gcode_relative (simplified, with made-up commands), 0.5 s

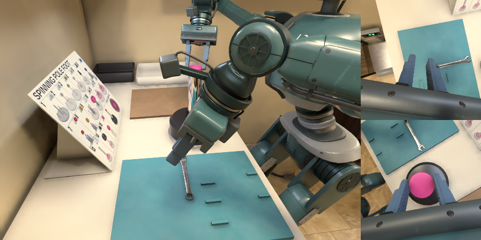R 361 -94 265, 19 47 -86, 94 -35 1, 44. L 476 289 236, 45 -21 -87, -44 -90 -1, 21. Base. Camera 517 580 477, -13 -85 -52, -99 16 0

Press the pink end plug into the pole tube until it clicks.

T1 G91 G1 X-0.8 Y0.2 Z-0.1 A0.0 B0.0 C0.0 S33.6
